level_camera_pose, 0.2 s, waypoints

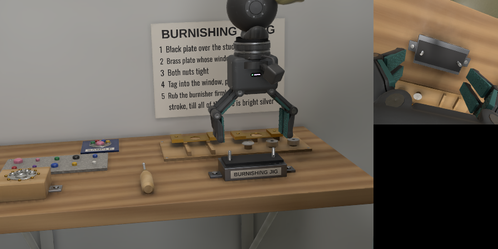R 110 270 973, 0 100 0, -99 0 -13, 111. Camera 334, -1 24 97, 100 3 0
R527568493500600500401500487111

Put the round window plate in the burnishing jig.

R529567503500600500401500487111
